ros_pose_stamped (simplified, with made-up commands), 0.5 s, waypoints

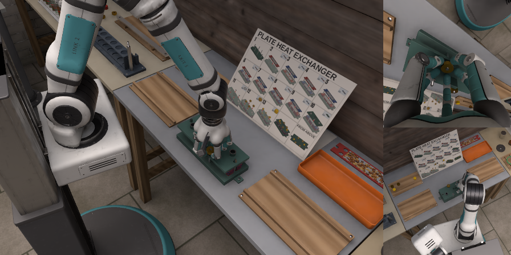R 416 -105 90, 9 10 -99, 14 98 11, 32, tips 0 -24 146, 23 -8 147, 14 19 146, -14 19 146, -23 -8 147. Base. Camera 50 -701 886, 31 63 -71, 90 -43 2
pose: {position: {x: 0.4158, y: -0.1046, z: 0.0895}, orientation: {x: 0.073, y: 0.995, z: 0.051, w: 0.042}}
gripper: {position: 0.0321}
thumb: {thumb_x: 0.0000, thumb_y: -0.0244, thumb_z: 0.1463}
index: {index_x: 0.0234, index_y: -0.0078, index_z: 0.1466}
middle: {middle_x: 0.0139, middle_y: 0.0192, middle_z: 0.1461}
ring: {ring_x: -0.0145, ring_y: 0.0191, ring_z: 0.1460}
little: {little_x: -0.0234, little_y: -0.0077, little_z: 0.1465}
base: {forward: 0.0000, left: 0.0000, turn_left: 0.000}

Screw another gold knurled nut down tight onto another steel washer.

pose: {position: {x: 0.4153, y: -0.1044, z: 0.0858}, orientation: {x: -0.336, y: 0.940, z: 0.029, w: 0.059}}
gripper: {position: 0.0250}
thumb: {thumb_x: 0.0000, thumb_y: -0.0204, thumb_z: 0.1463}
index: {index_x: 0.0184, index_y: -0.0058, index_z: 0.1466}
middle: {middle_x: 0.0119, middle_y: 0.0162, middle_z: 0.1461}
ring: {ring_x: -0.0115, ring_y: 0.0161, ring_z: 0.1460}
little: {little_x: -0.0194, little_y: -0.0067, little_z: 0.1465}
